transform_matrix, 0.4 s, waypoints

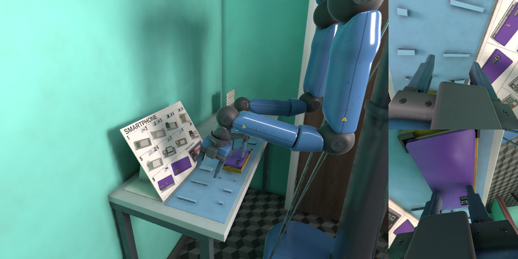R 396 21 831, 2 34 -94, -100 7 0, 46. L 458 245 870, 34 1 -94, 94 -7 34, 65. Base. Camera 210 917 1309, 37 -85 -36, -92 -38 -5
right matrix: -0.065 -0.998 0.021 0.396 -0.937 0.068 0.342 0.021 -0.342 0.002 -0.940 0.831; gripper: 0.046
left matrix: 0.064 0.939 0.338 0.458 0.997 -0.071 0.006 0.245 0.030 0.337 -0.941 0.870; gripper: 0.065
base: 0.000 0.000 0.000

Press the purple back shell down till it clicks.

right matrix: -0.053 -0.991 0.126 0.405 -0.965 0.083 0.248 -0.047 -0.257 -0.109 -0.960 0.853; gripper: 0.060
left matrix: 0.064 0.938 0.340 0.457 0.997 -0.071 0.006 0.244 0.030 0.338 -0.941 0.871
base: -0.001 0.000 0.000
